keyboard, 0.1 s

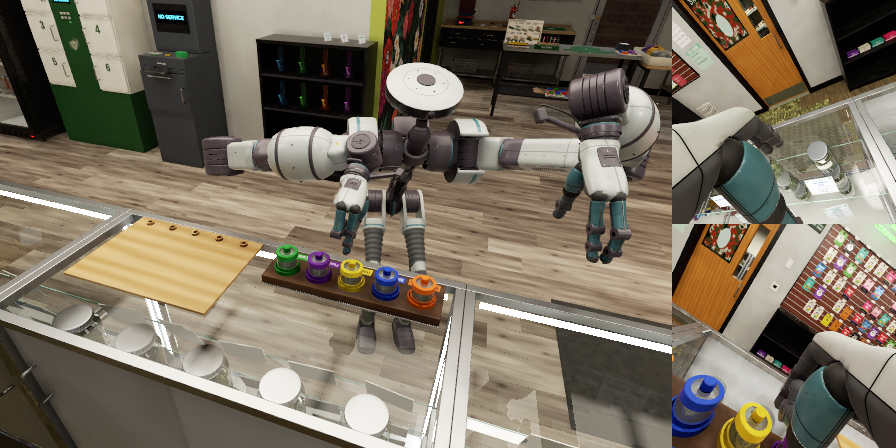R 33 547 755, -15 91 -39, -29 -42 -86, 0, tips 29 54 100, 26 60 153, 8 55 93. L 467 414 634, 0 100 0, -1 0 100, 119, tips 21 14 152, 30 -130 154, 6 -130 154. Base. Camera 678, 1 54 84, 100 -2 0

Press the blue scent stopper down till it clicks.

R> d8 s4
